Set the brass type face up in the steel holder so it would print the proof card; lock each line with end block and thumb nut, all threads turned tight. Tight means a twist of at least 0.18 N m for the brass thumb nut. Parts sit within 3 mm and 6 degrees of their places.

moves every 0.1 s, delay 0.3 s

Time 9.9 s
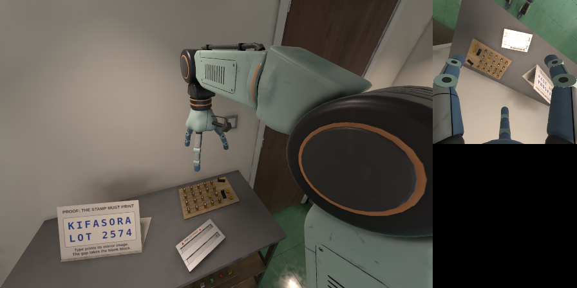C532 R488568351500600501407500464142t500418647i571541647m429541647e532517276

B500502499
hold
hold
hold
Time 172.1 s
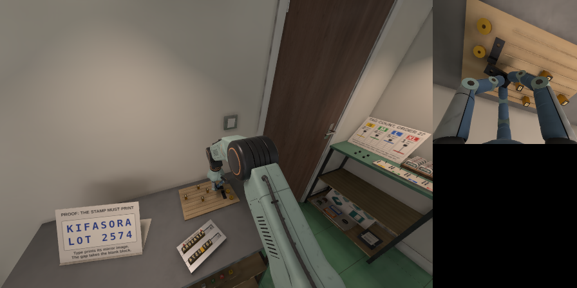C532 R498663393503600508403505475012t500490643i516505645m485505645e520548319

R489501444499486499500
R489501444499485500500
R490501449499486500500
R491502453500488499500
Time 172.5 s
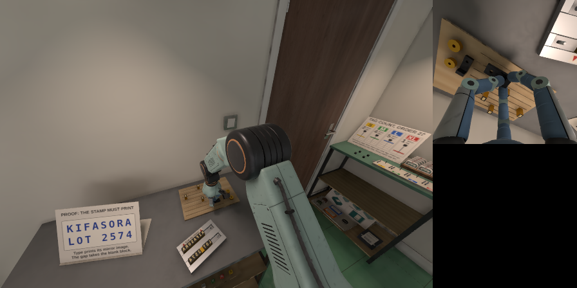C532 R493663369501600509411506454012t500490643i516505645m485505645e518537307

R492503463500490499500
R494502473499493500500
R497501485499497500500
R499501494500499500500
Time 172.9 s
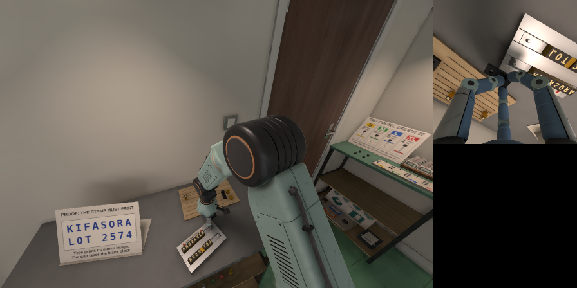C532 R488664347501600510422507438012t500490643i516505645m485505645e516531298

hold
hold
hold
hold
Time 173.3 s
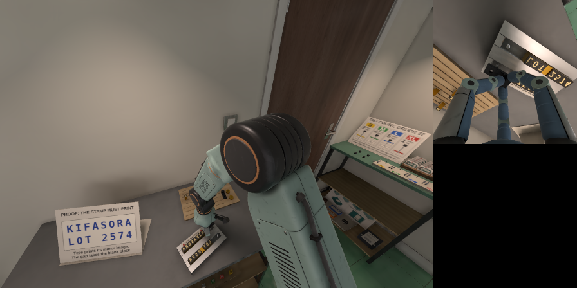C532 R487665341500600510425507434012t500490643i516505645m485505645e516530296

R498501498499498500500t500501500
R497502497498496500500
R497503498
R499504499500499500500
R500505499
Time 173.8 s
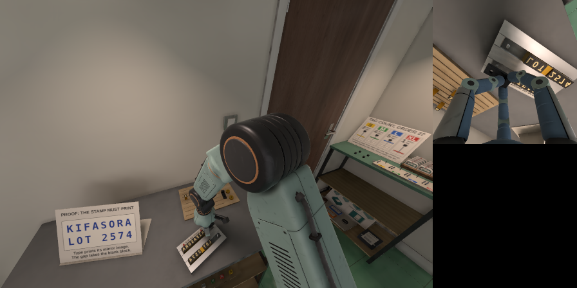C532 R486665341500600509427506432012t500490643i516505645m485505645e516530296

R500505500
R500506500
R500507500
R500507500
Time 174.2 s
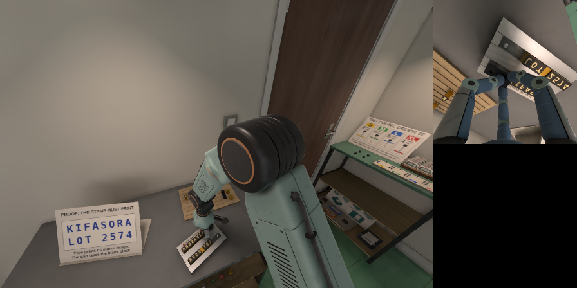C532 R486667340500600508428505431012t500490643i516505645m485505645e515531298

R500507500
R500505500
R500504500
hold
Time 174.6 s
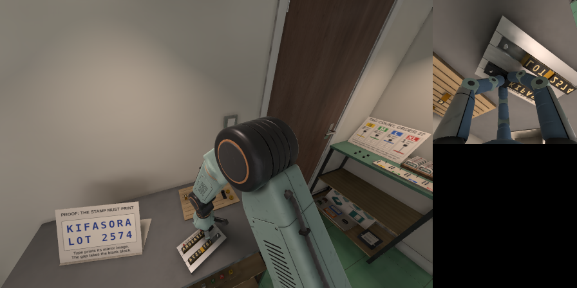C532 R486670340500600508428505431012t500490643i516505645m485505645e513533299

hold
Rt500502499
hold
Rt500503501i503502499m497502499
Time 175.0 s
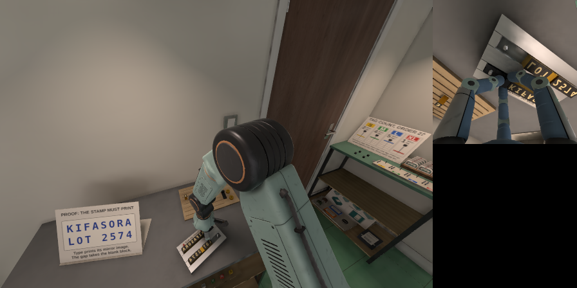C532 R486671341500600508428505431012t500490643i516505645m485505645e513534300

hold
Rt500503501i503502499m497502499
Rt500503501i503502499m497502499
Rt500503500i504502500m496502500
Rt500502501i505503501m495503501
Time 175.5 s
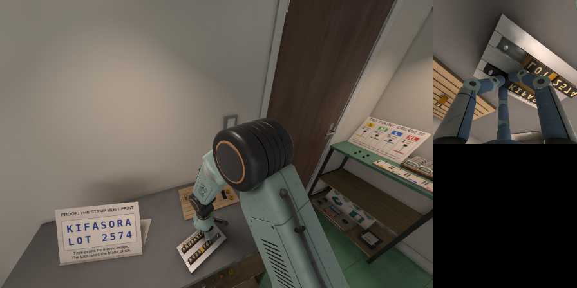C532 R486671341500600508428505431015t500492645i518507644m482506644e513534300

Rt500499502i503502501m497502501
Rt500496503
Rt500494502
Rt500496499
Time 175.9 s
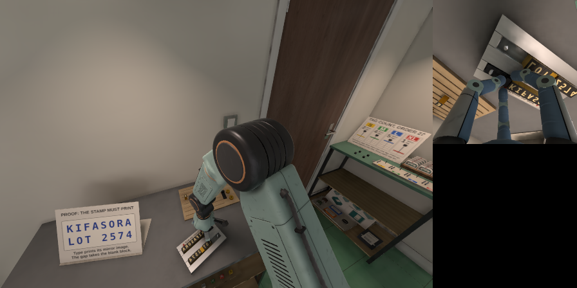C532 R486671341500600508428505431021t500493646i522509644m478509644e513534300

Rt500498499i500501501m500501501
Rt500502498i499502501m501502501
Ri499502501m501502501
Rt500491499i498502501m501502501
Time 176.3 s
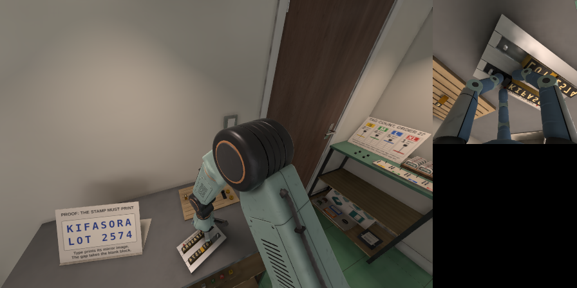C532 R486671340500600508428505431025t500487648i523510645m477509645e513534300

R500496500t500487500i499501501
R501490502
R504485508499501500500
R508484516499503501500t500498500
R514487528499505501500
